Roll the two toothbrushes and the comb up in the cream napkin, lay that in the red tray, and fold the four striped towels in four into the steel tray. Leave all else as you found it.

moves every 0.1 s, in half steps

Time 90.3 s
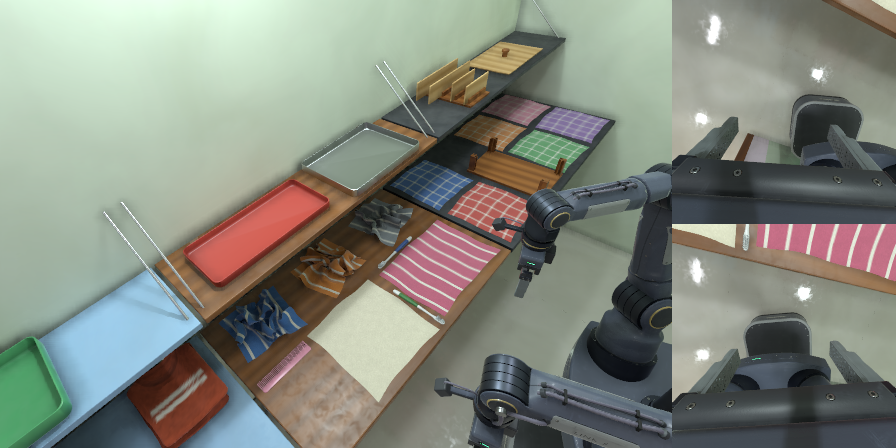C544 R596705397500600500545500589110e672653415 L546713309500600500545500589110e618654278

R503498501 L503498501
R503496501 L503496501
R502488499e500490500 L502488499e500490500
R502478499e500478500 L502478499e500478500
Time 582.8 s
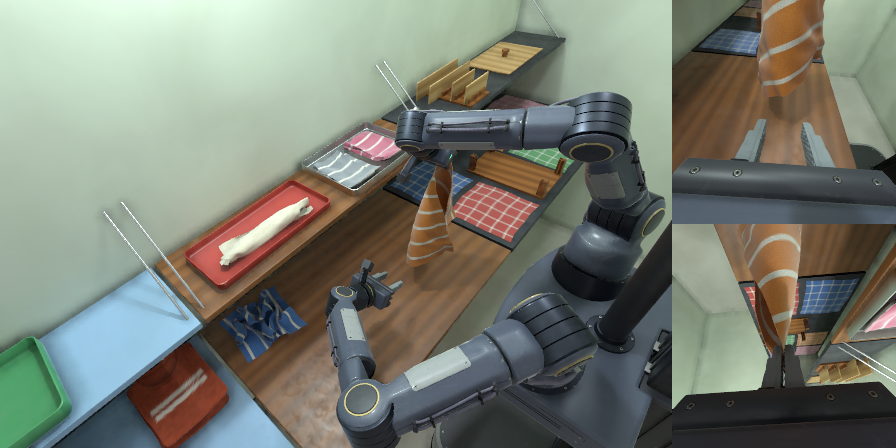C544 R551650452542574552425496566002e594591385 L516722415561547564572500431042e494669305

R506500501
hold
R506498501
hold
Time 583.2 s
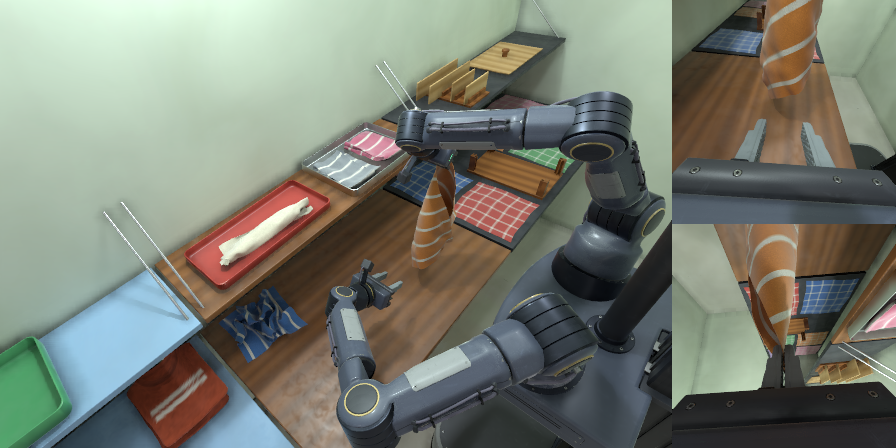C544 R551650452542574552425496566002e594591385 L516722415561547564572500431042e494669305

hold
hold
hold
hold
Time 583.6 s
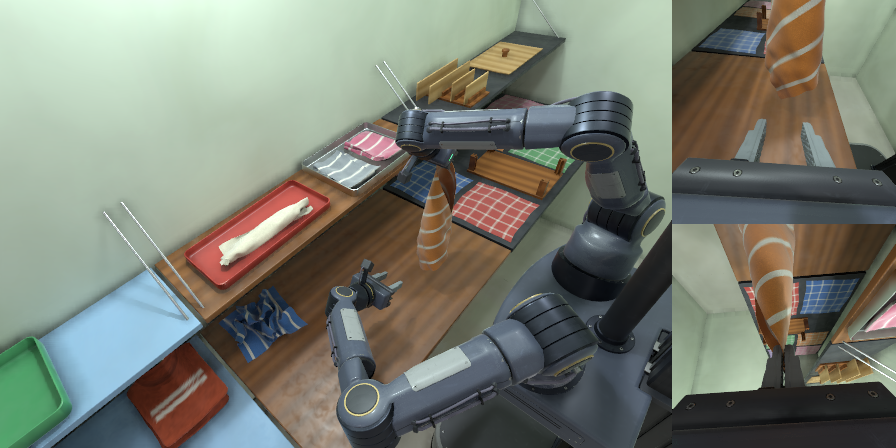C544 R551650452542574552425496566002e595591385 L516722415561547564572500431042e494669305

hold
hold
hold
hold
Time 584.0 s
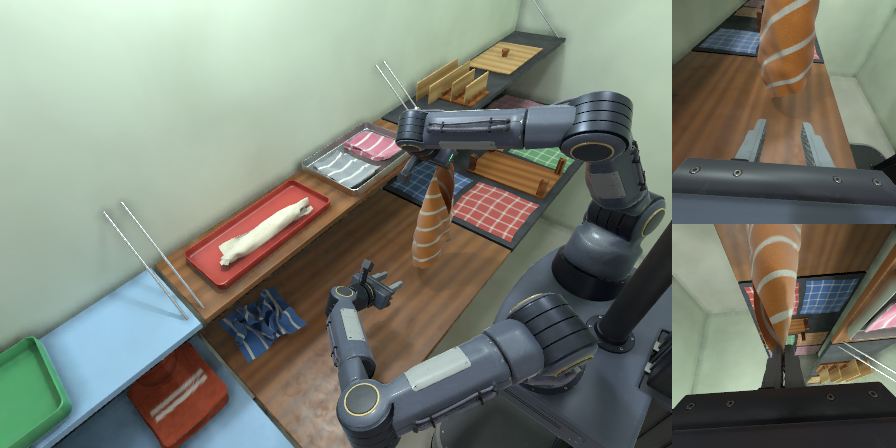C544 R551650452542574552425496566002e595591385 L516722415561547564572500431042e494669305

hold
hold
hold
hold
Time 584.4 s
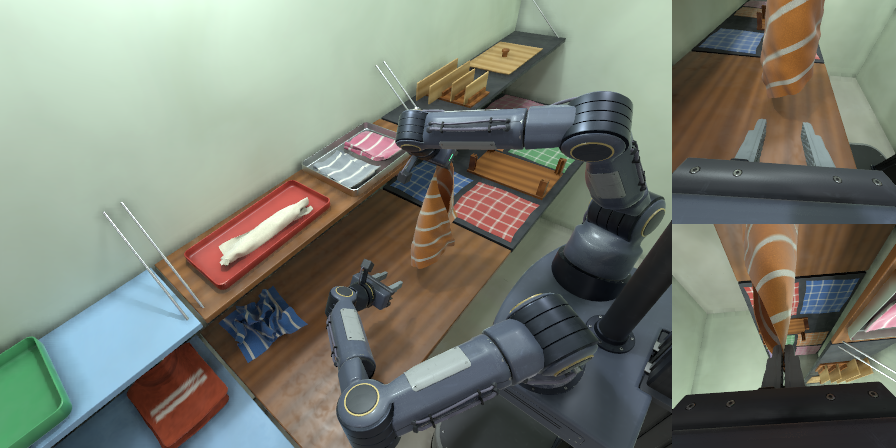C544 R551650452542574552425496566002e595591385 L516722415561547564572500431042e494669305

hold
hold
hold
hold
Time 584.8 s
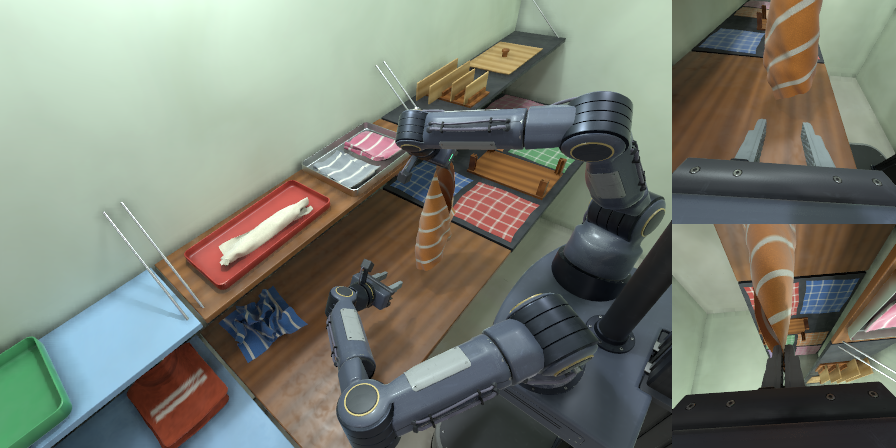C544 R551650452542574552425496566002e595591385 L516722415561547564572500431042e494669305

hold
hold
hold
hold
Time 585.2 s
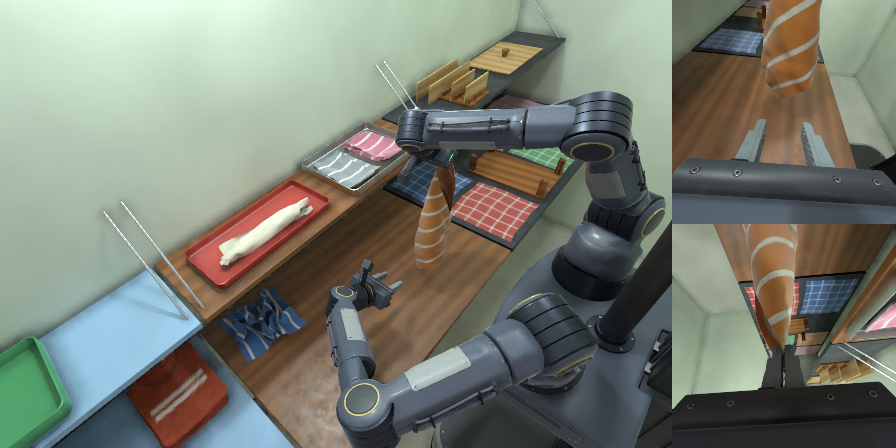C544 R551650452542574552425496566002e595591385 L516722415561547564572500431042e494669305

hold
hold
hold
hold
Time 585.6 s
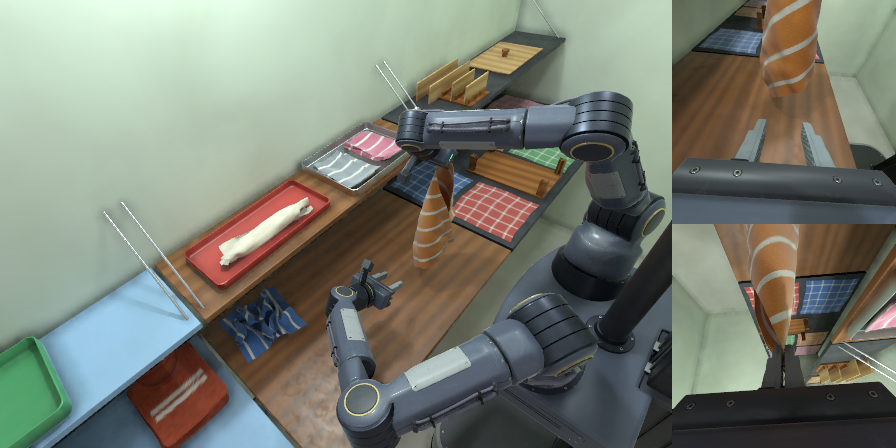C544 R551650452542574552425496566002e595591385 L516722415561547564572500431042e494669305

hold
hold
hold
hold
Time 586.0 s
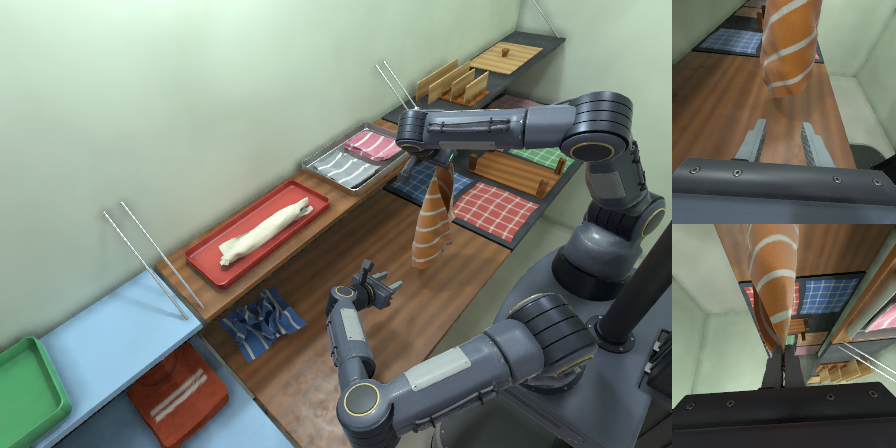C544 R551650452542574552425496566002e595591385 L516722415561547564572500431042e494669305

hold
hold
hold
hold
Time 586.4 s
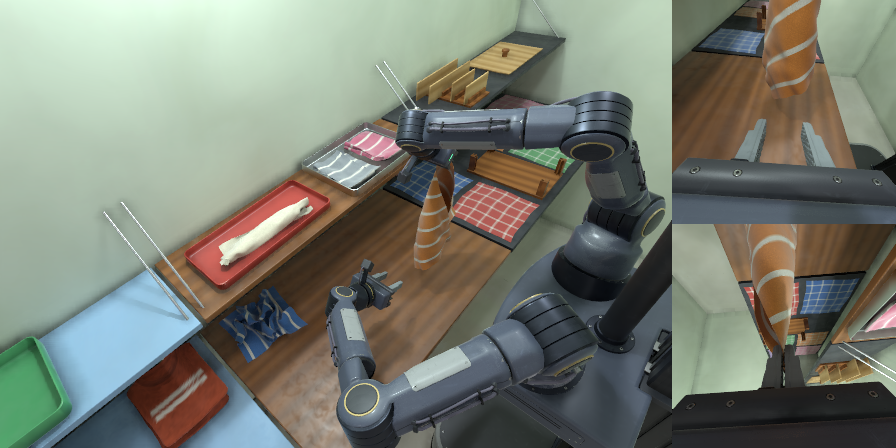C544 R551650452542574552425496566002e595591385 L516722415561547564572500431042e494669305

hold
hold
hold
hold
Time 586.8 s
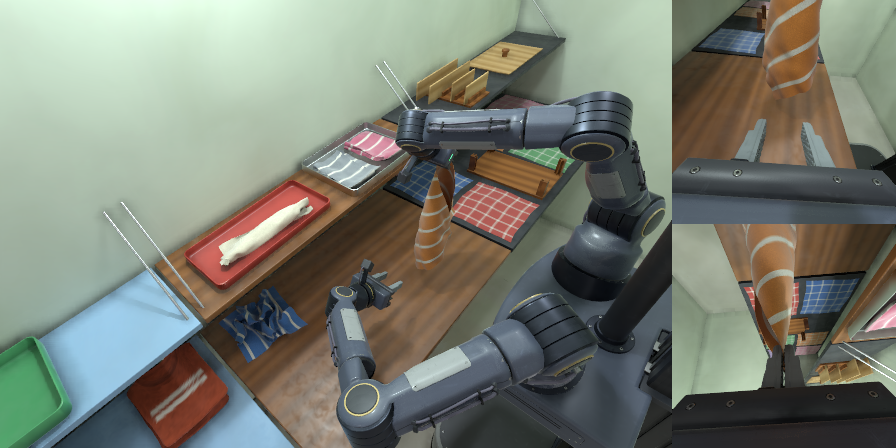C544 R551650452542574552425496566002e595591385 L516722415561547564572500431042e494669305

hold
hold
hold
hold
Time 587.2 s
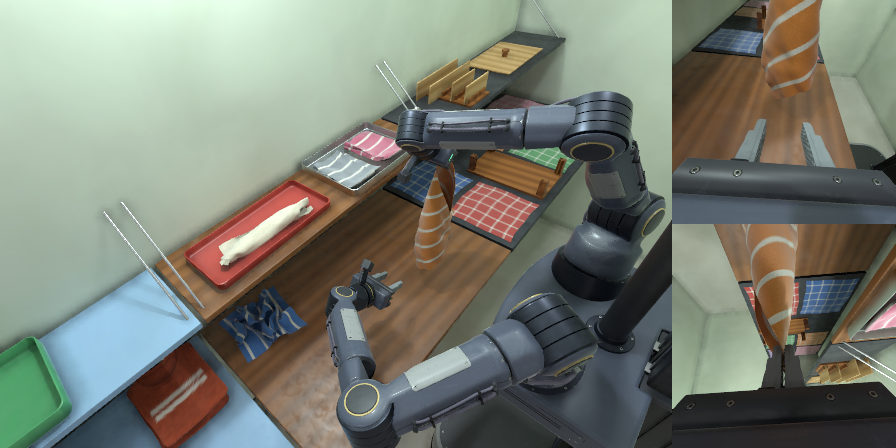C544 R551650452542574552425496566002e595591385 L516722415561547564572500431042e494669305

hold
hold
hold
hold
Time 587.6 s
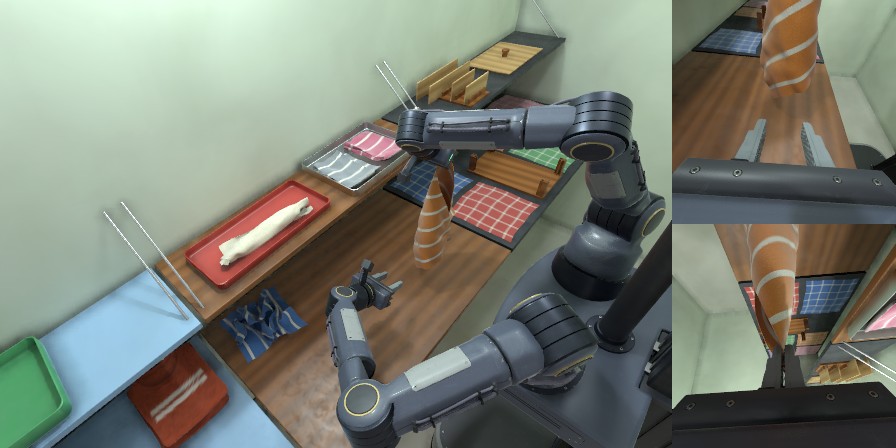C544 R551650452542574552425496566002e595591385 L516722415561547564572500431042e494669305

hold
hold
hold
hold
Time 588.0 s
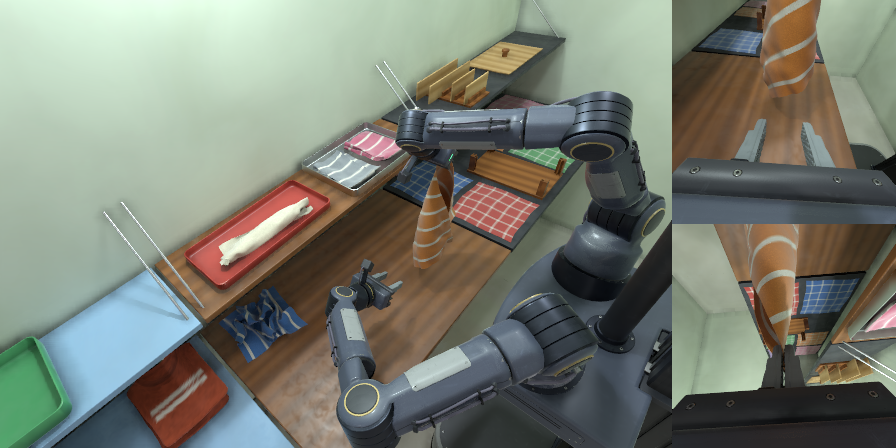C544 R551650452542574552425496566002e595591385 L516722415561547564572500431042e494669305

hold
hold
hold
R504500495499512503500 L503498498500498500500
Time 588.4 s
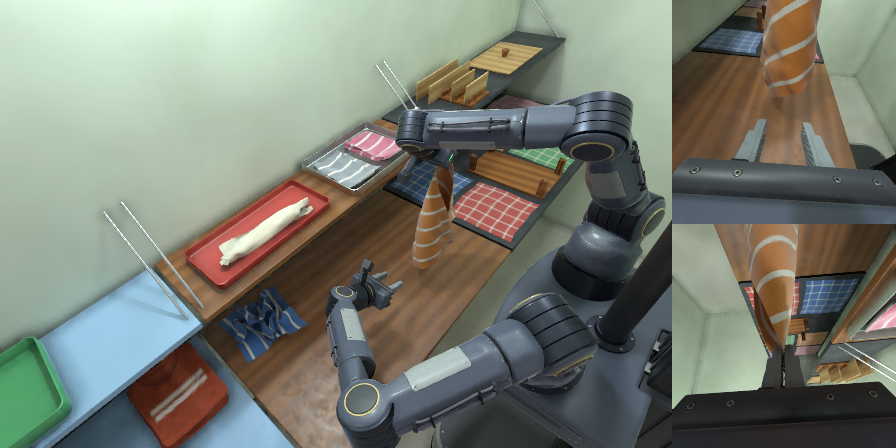C544 R551650452542575551426496567002e595591385 L516722415561547564573500431042e494669305

R505502490497526507500 L507498496500494500500
R507504489495532508500 L507498496500492500500
R508504490494534509500 L508496495502492499500
R507504489494534509500 L507496496502494499500
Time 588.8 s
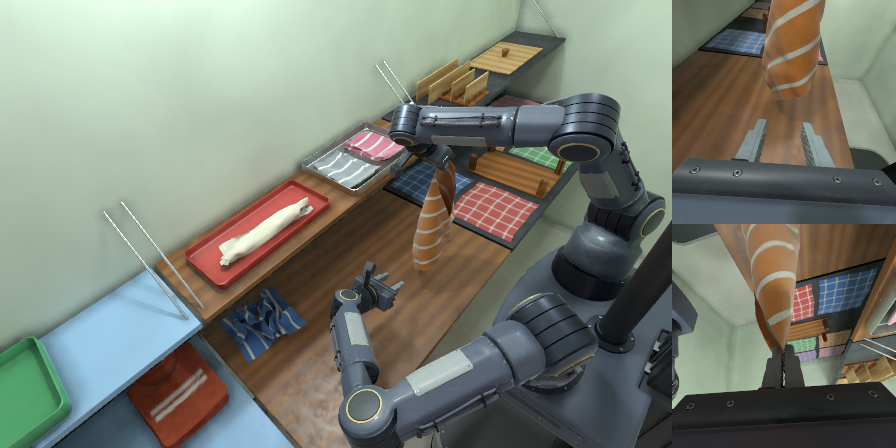C544 R552651450548579539443495582002e592593388 L517721414558546568576500435042e495669302

R507504489493534507500 L507496496502494499500
R505504490493532507500 L505498497500494500500
R505502492494532509500 L507498496500492500500
R505502492495532508500e487510513 L507498496502492499500
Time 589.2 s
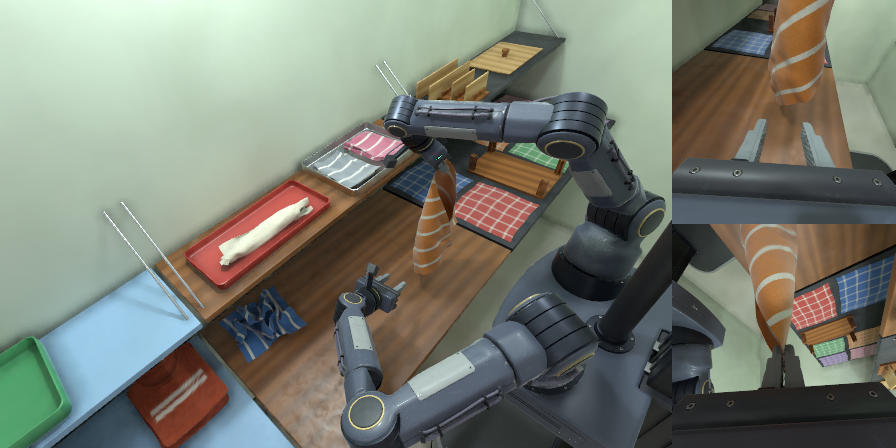C544 R552652448551583524463496593002e589594392 L518721413554546570579500439042e496668299

R505502492495534508500 L507496496502494499500
R505502492494534509500 L506496499502494499500
R504500495494532509500 L506498499502494499500
R504500495494532509500 L506498499502492499500
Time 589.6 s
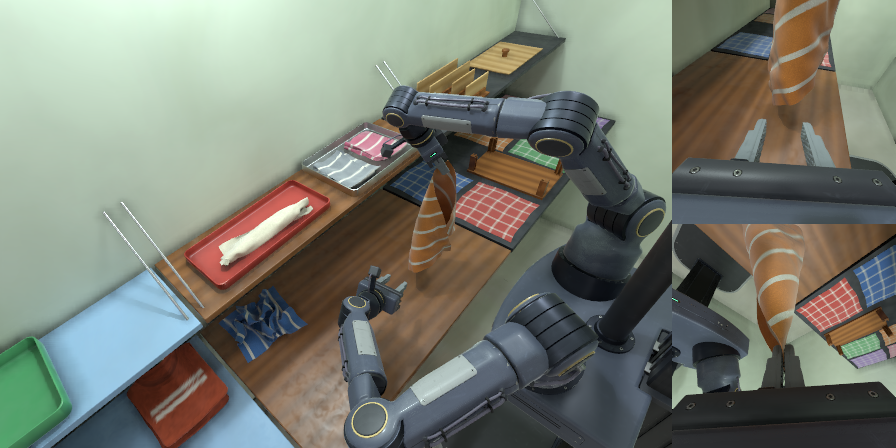C544 R552652446550586509486498599002e587595396 L518721413552544573582500442042e497669297

R504502495495532508500 L505498497500492500500
R502500496497534507500
R502500499500538504500 L505498497500496500500
R500500500501538502500e487512513
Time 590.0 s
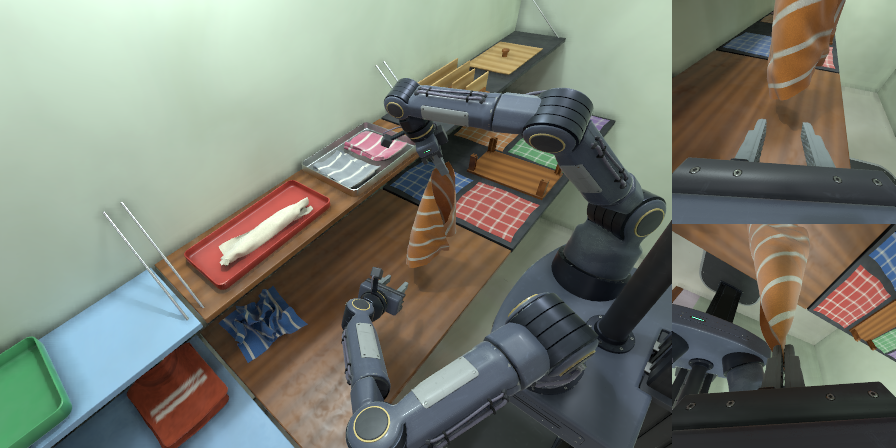C544 R552653446547588495512499599002e586595400 L519721412549544575584500446042e498668295

R502500499501538502500 L504500500500496500500
R502500499500538504500
R503500498500538504500 L507498500500496500500
R503500498499538503500
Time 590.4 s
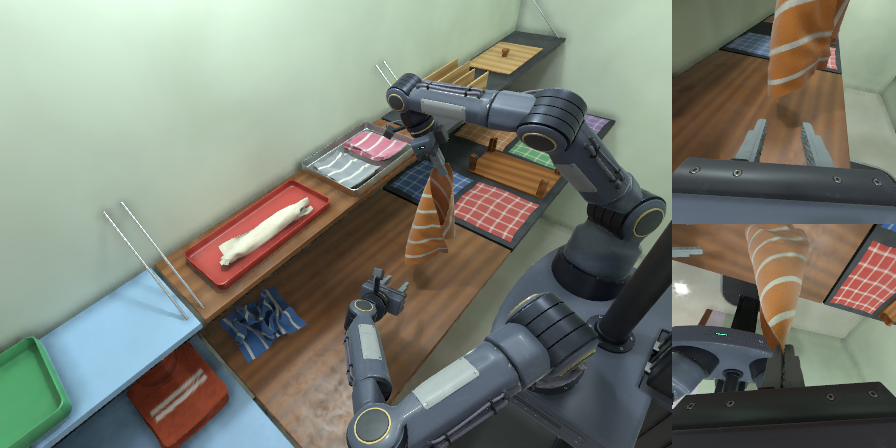C544 R552653445543589484538499593002e585596402 L519721412547544577585500448042e498668294

R502500499501538502500 L504498500500496500500
R503500501502538503500 L503498501500496500500
R503500498502540503500 L506498501500496500500
R503498498502538503500e511492514
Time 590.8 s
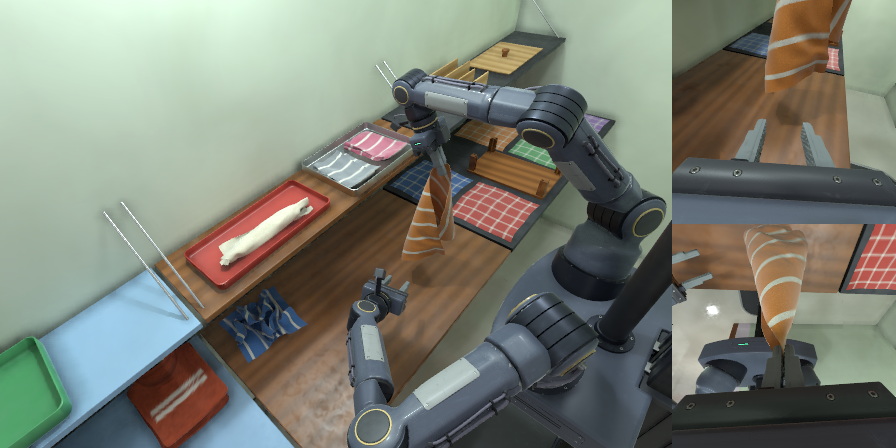C544 R552653445535590474562499579002e586596404 L520721412545544578587500450042e499668294

R502498499501538502500 L507500500500496500500
R503498501499538503500
R502500499499538503500e514486510 L504498500501496502500
R502500499498538501500e519484519 L504498500501496502500
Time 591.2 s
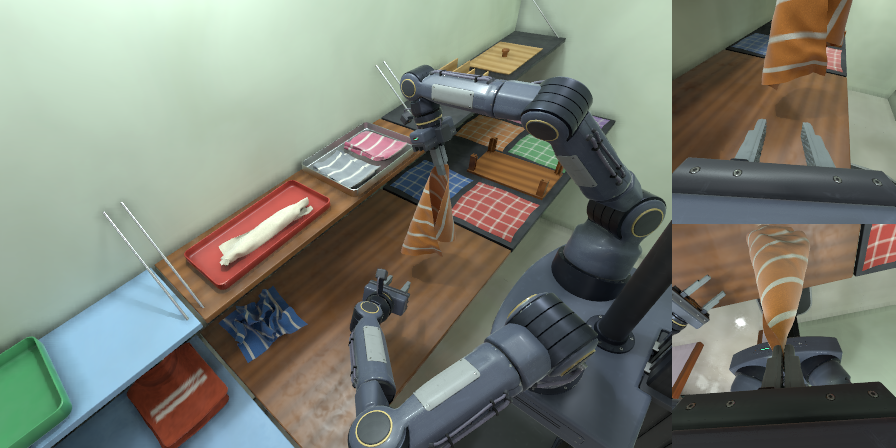C544 R551653445526590466580500559002e588594407 L520721412543544579588500452042e499668293

R502498499496536500500 L507498500500496500500
R502498499493534500500e514492522 L506500501500496500500
R502496499493534500500e518488524 L504498502502494499500
R503498498493534500500 L506500501502494499500
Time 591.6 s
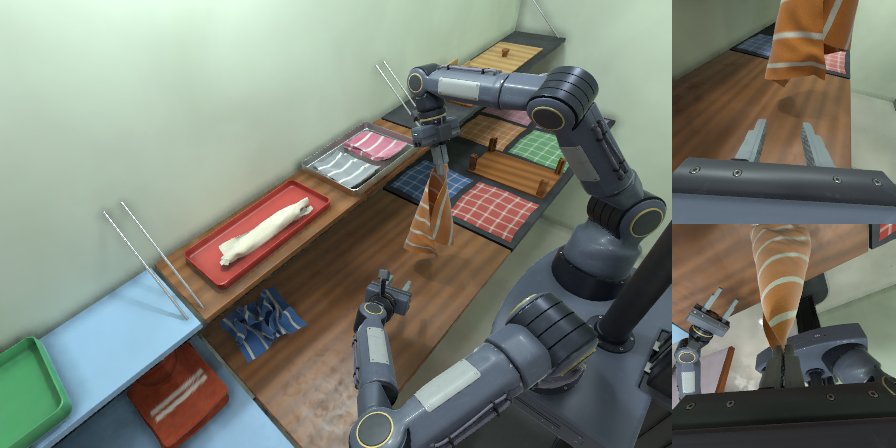C544 R551653445516588456593501538002e592591411 L521721413540543581590500456042e499668292

R503498498493536500500 L507500500502496499500
R502498499494534499500e516490514 L506500501503496501500
R502496499493536497500e522486519 L506500501503496501500
R502496499493534500500 L507500503500494500500
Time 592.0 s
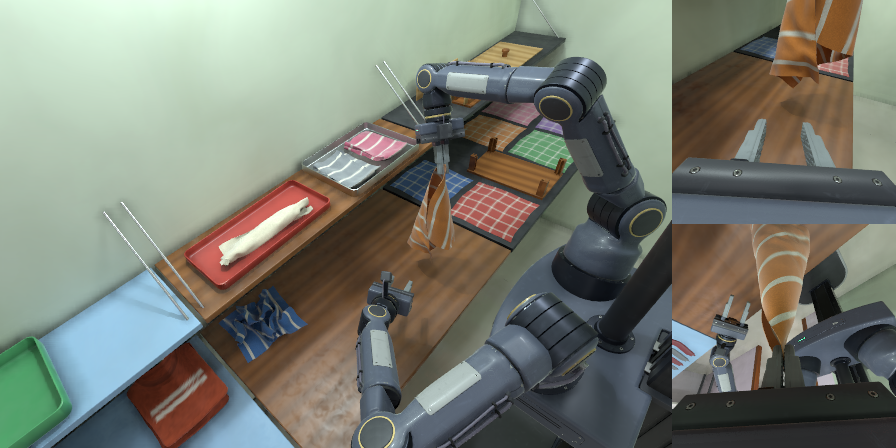C544 R551653445507586450599501517002e596588414 L521721413538542582591500458042e500669291

R502498499493536500500 L508500502500494500500
R502498499493536500500
R503496498492534498500 L506498501502496499500
R503496498493534500500 L507500503502494499500
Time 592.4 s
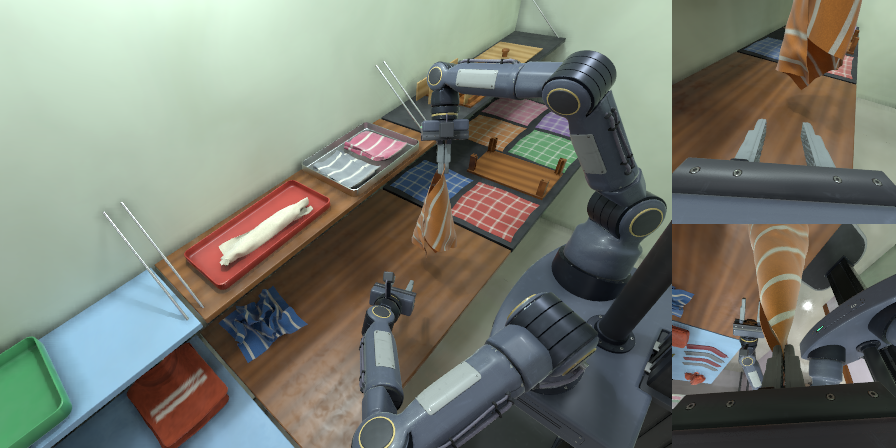C544 R551653444495584445600501492002e599586415 L522721413536541584592500461042e500669291

R502496499494532499500
R503496501497522499500
R503498501 L503498501500498500500
hold
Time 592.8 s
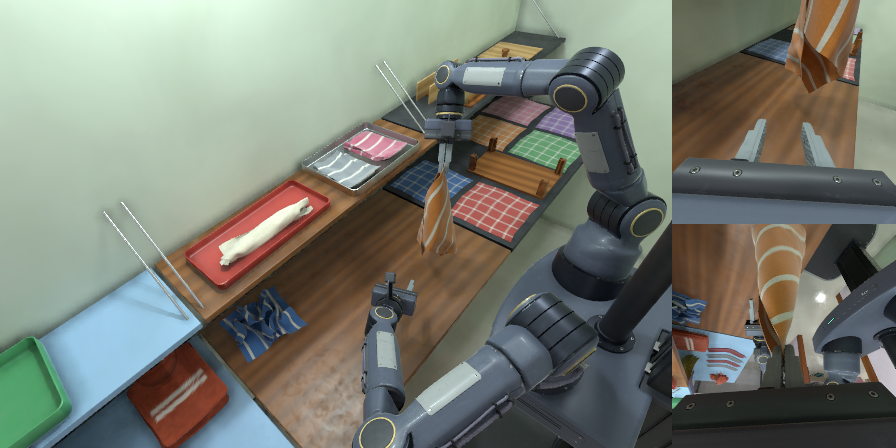C544 R551652444486582445597500476002e602585414 L523722413534541585593500463042e500669291

hold
hold
hold
hold
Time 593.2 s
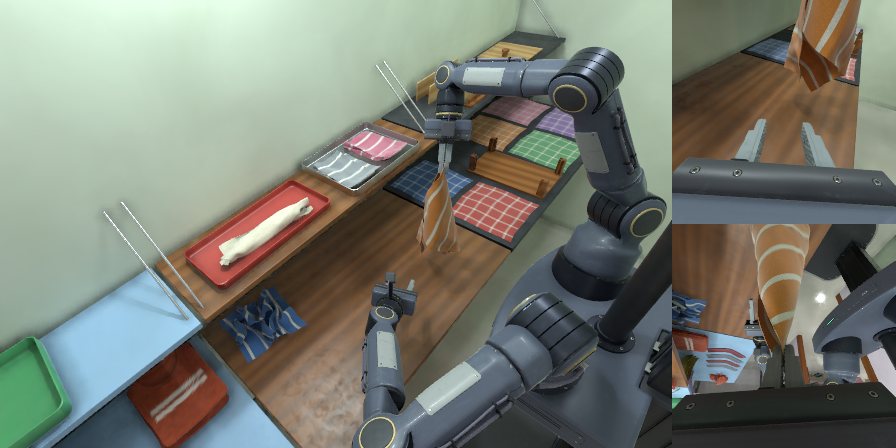C544 R551652444487582445597500476002e601585414 L523722413534541585593500463042e500669291

hold
hold
hold
hold
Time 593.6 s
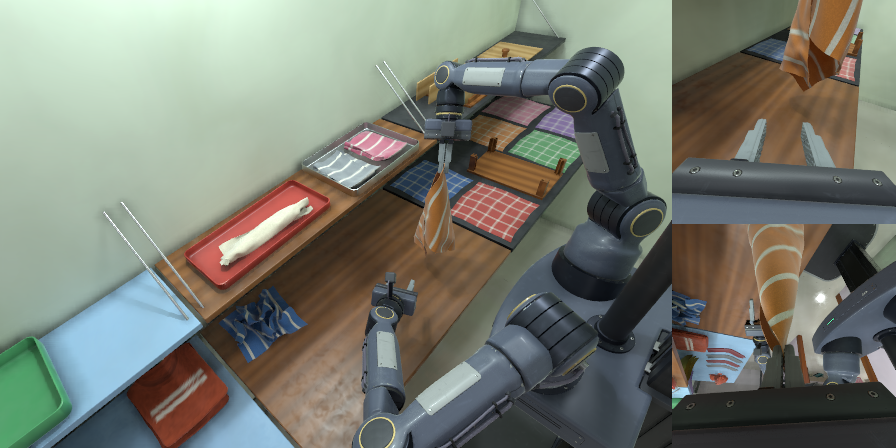C544 R551652444487582445597500476002e601585414 L523722413534541585593500463042e500669291

hold
hold
hold
hold
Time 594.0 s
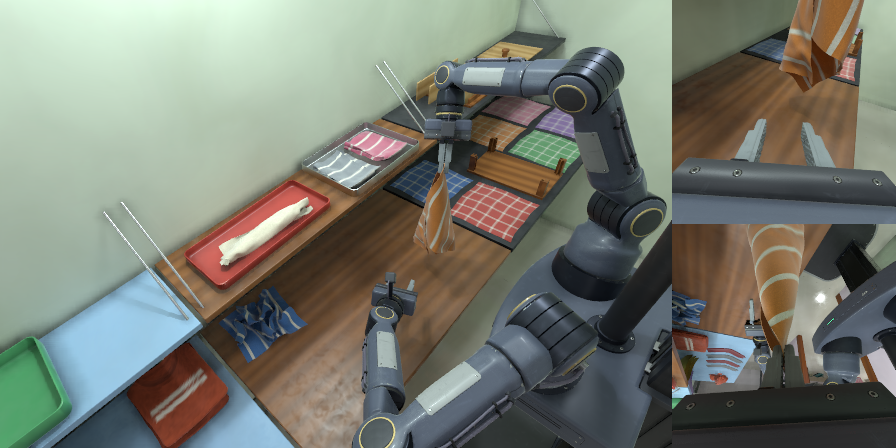C544 R551652444487582445597500476002e601585414 L523722413534541585593500463042e500669291

hold
hold
hold
hold
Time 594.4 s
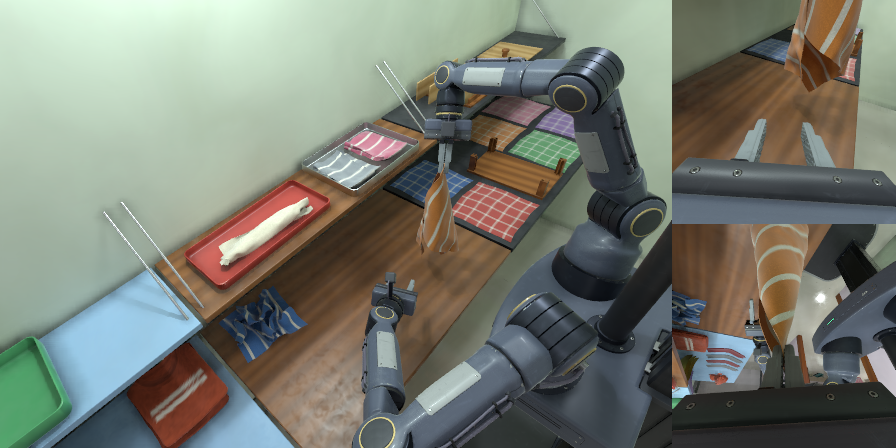C544 R551652444487582445597500476002e601585414 L523722413534541585593500463042e500669291

hold
hold
hold
hold
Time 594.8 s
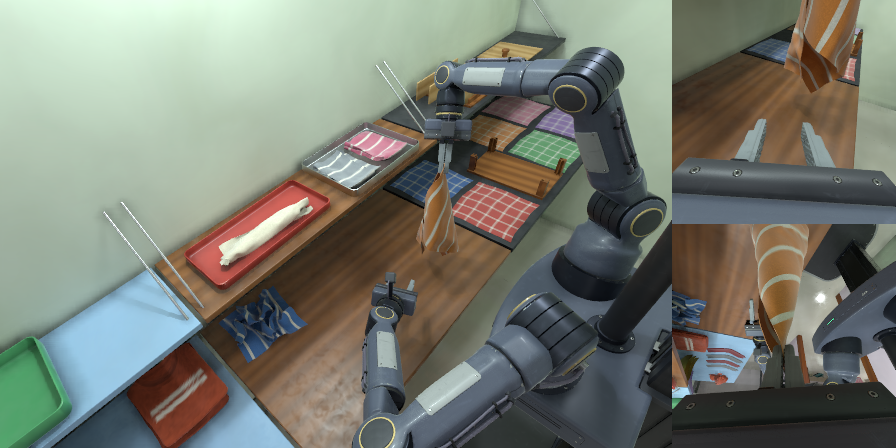C544 R551652444487582445597500476002e601585414 L523722413534541585593500463042e500669291

hold
hold
hold
hold
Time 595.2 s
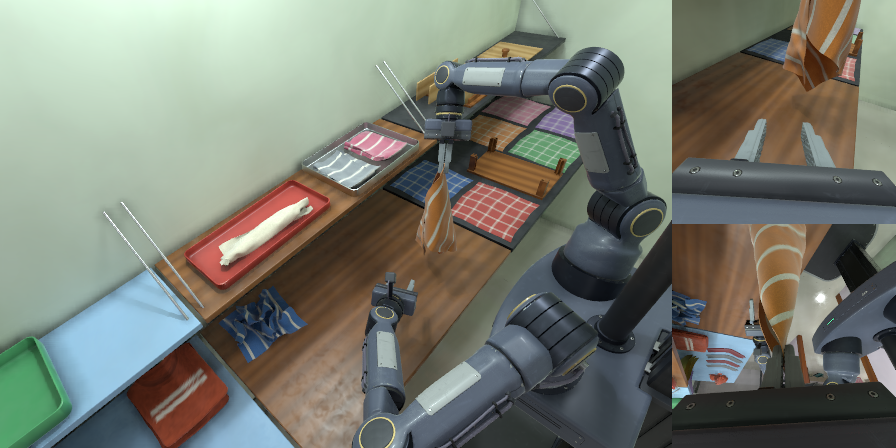C544 R551652444487582445597500476002e601585414 L523722413534541585593500463042e500669291

hold
hold
hold
hold
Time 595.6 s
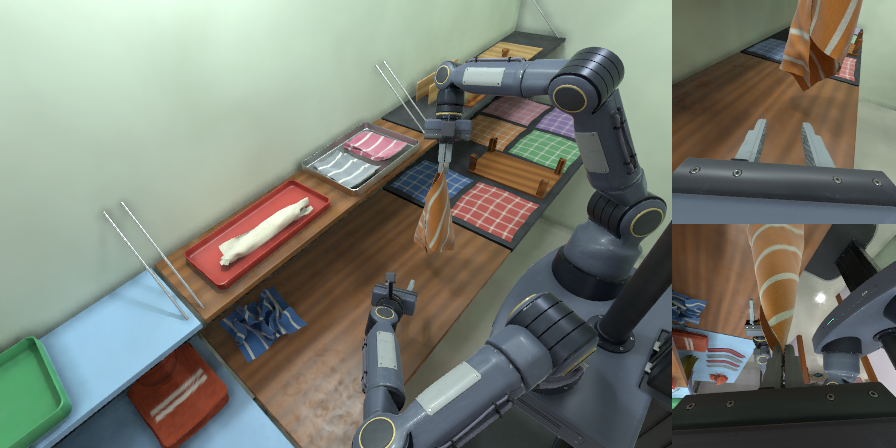C544 R551652444487582445597500476002e601585414 L523722413534541585593500463042e500669291

hold
hold
hold
hold
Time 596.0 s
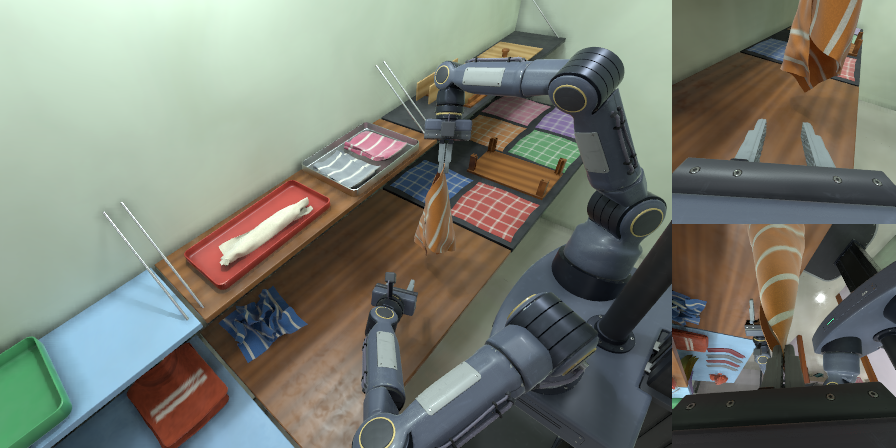C544 R551652444487582445597500476002e601585414 L523722413534541585593500463042e500669291

hold
hold
hold
hold
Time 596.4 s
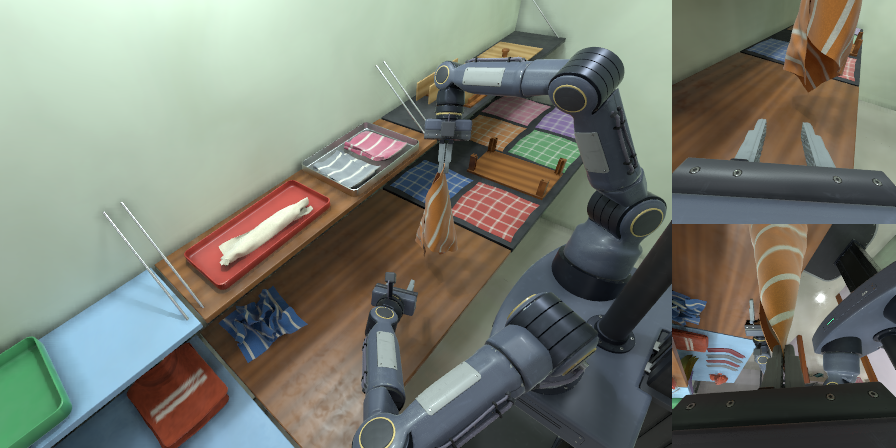C544 R551652444487582445597500476002e601585414 L523722413534541585593500463042e500669291

hold
hold
hold
hold
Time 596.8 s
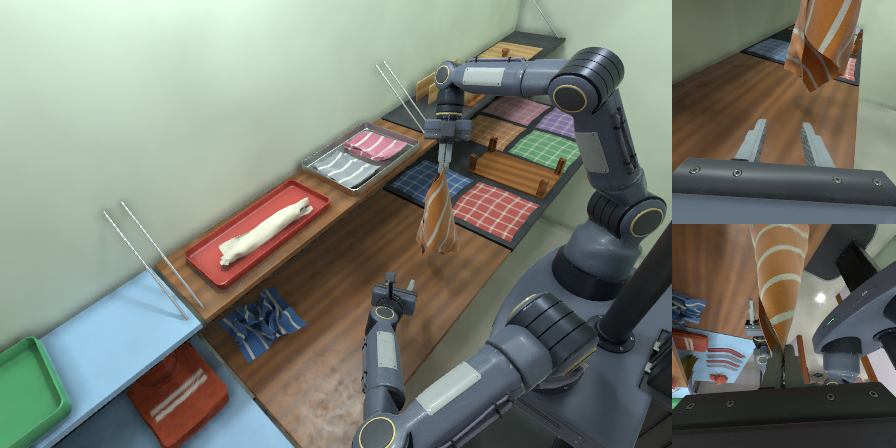C544 R551652444487582445597500476002e601585414 L523722413534541585593500463042e500669291

hold
hold
hold
hold
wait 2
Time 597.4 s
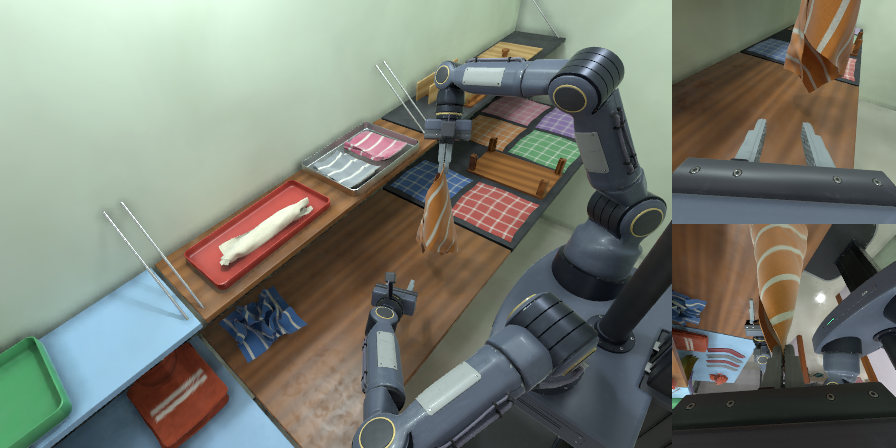C544 R551652444487582445597500476002e601585414 L523722413534541585593500463042e500669291

hold
hold
hold
hold
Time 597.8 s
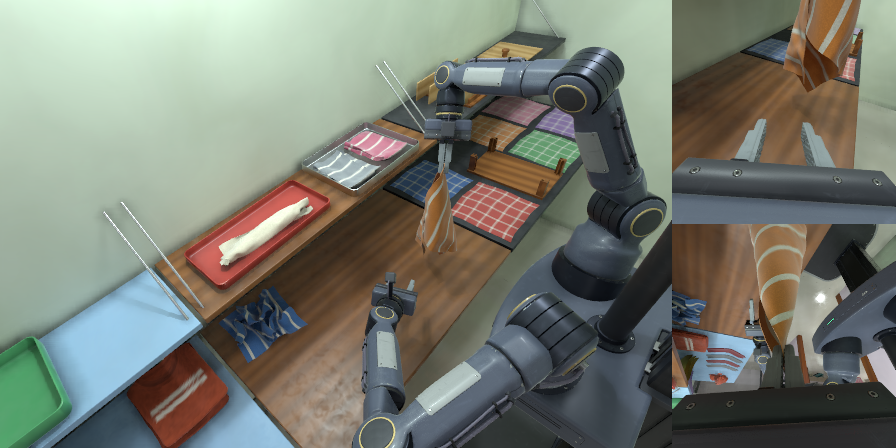C544 R551652444487582445597500476002e601585414 L523722413534541585593500463042e500669291

hold
hold
hold
hold
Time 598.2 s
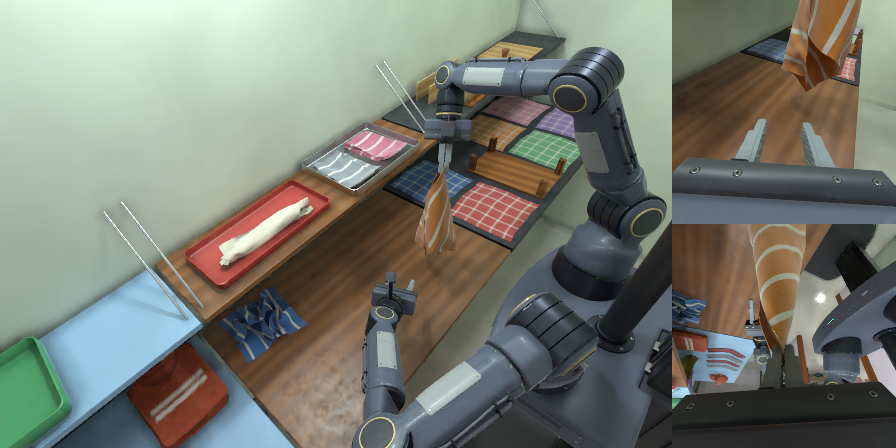C544 R551652444487582445597500476002e601585414 L523722413534541585593500463042e500669291

hold
hold
hold
hold
hold
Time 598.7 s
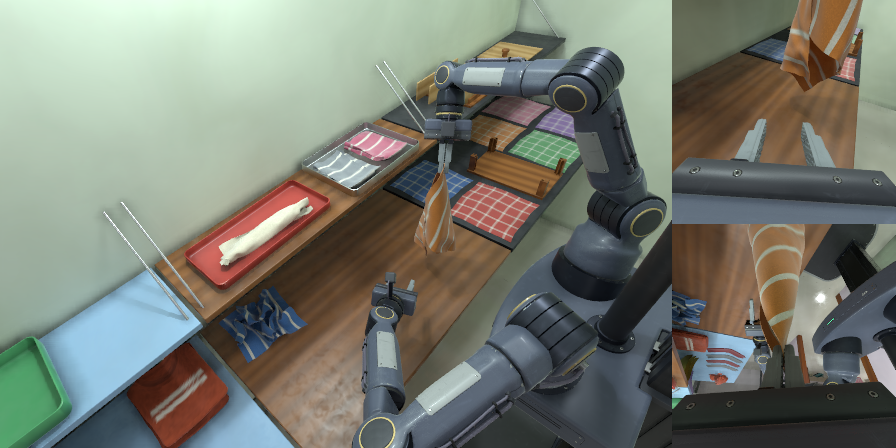C544 R551652444487582445597500476002e601585414 L523722413534541585593500463042e500669291

L518494514504490500500
L534490528509482499500
L544486536511476498500
L541486536509476499500
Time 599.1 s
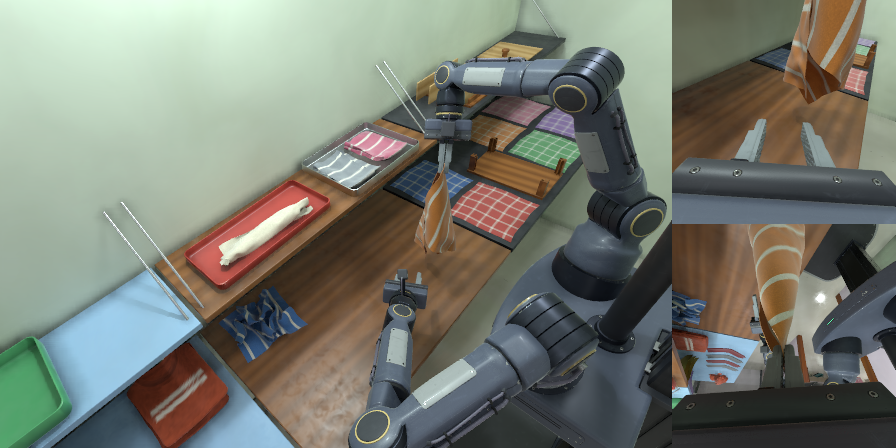C544 R551652444487582445597500476002e601585414 L529720419523536591597500476042e499671294

L541486536509476499500
L541486536511476498500
L543486535511474498500
L539486532509476499500
